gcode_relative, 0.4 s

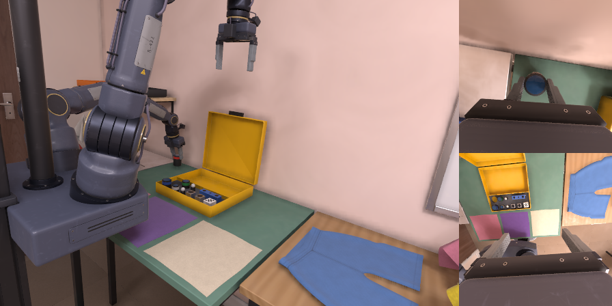R 435 -249 537, 0 0 -100, 0 -100 0, 110. L 723 304 60, 29 2 -96, 7 -100 0, 45. Base. Camera -272 -771 502, 78 56 -27, 60 -79 8

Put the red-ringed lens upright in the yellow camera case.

T2 G91 G1 X-39.3 Y-31.3 Z43.6 A-0.2 B0.0 C-0.5 S39.1
